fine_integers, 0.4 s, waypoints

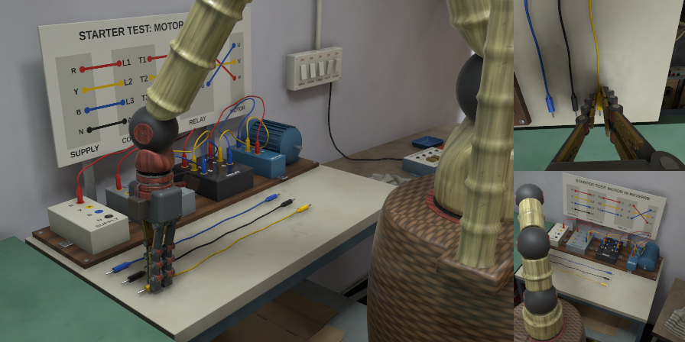R 488 318 21, -1 7 -100, -100 0 1, 11. Base. Camera -239 847 561, 63 -69 -35, -74 -67 -1
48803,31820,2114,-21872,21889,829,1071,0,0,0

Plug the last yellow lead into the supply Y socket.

50077,31649,9136,-24383,20733,-923,10,3,6,2
